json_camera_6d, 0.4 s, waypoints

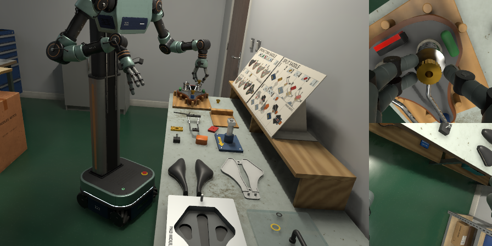R -228 -166 1286, 36 93 -1, 39 -16 -91, 126, tips 0 -75 146, 12 74 147, -12 74 147. L 104 -294 1866, -9 92 37, 86 26 -44, 28, tips 0 24 145, 12 -21 147, -12 -22 147. Base. Camera 557, 9 -92 -38
{"right": {"position": [-0.228, -0.166, 1.286], "rotation": [0.848, -0.319, 0.422, 0.391, -0.160, -0.906], "gripper": 0.126, "thumb": [0.000, -0.075, 0.146], "index": [0.012, 0.074, 0.147], "middle": [-0.012, 0.074, 0.147]}, "left": {"position": [0.104, -0.294, 1.866], "rotation": [0.503, -0.283, 0.817, 0.860, 0.261, -0.439], "gripper": 0.028, "thumb": [0.000, 0.024, 0.145], "index": [0.012, -0.021, 0.147], "middle": [-0.012, -0.022, 0.147]}, "base": [0.000, 0.000, 0.000]}

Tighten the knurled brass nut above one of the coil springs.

{"right": {"position": [-0.228, -0.166, 1.286], "rotation": [0.848, -0.319, 0.422, 0.391, -0.161, -0.906], "gripper": 0.126, "thumb": [0.000, -0.075, 0.146], "index": [0.012, 0.074, 0.147], "middle": [-0.012, 0.074, 0.147]}, "left": {"position": [0.104, -0.298, 1.864], "rotation": [0.365, -0.319, 0.875, 0.927, 0.215, -0.308], "gripper": 0.031, "thumb": [0.000, 0.024, 0.145], "index": [0.012, -0.023, 0.147], "middle": [-0.012, -0.024, 0.147]}, "base": [0.000, 0.000, 0.000]}
